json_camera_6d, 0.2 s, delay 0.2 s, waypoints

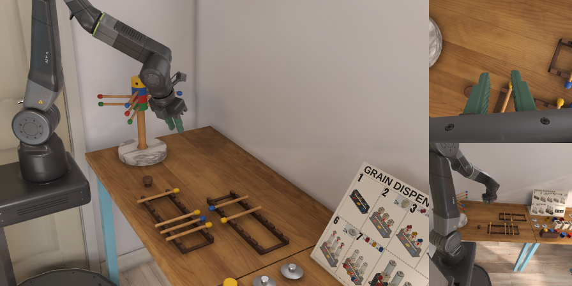R -124 -51 1380, 21 68 71, 82 27 -50, 26. Camera 800, 2 -90 -44
{"arm": {"position": [-0.124, -0.051, 1.380], "rotation": [0.532, -0.683, 0.501, 0.822, 0.272, -0.501], "gripper": 0.026}}

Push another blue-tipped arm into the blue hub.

{"arm": {"position": [-0.067, 0.054, 1.375], "rotation": [0.688, -0.622, 0.375, 0.669, 0.342, -0.660], "gripper": 0.026}}
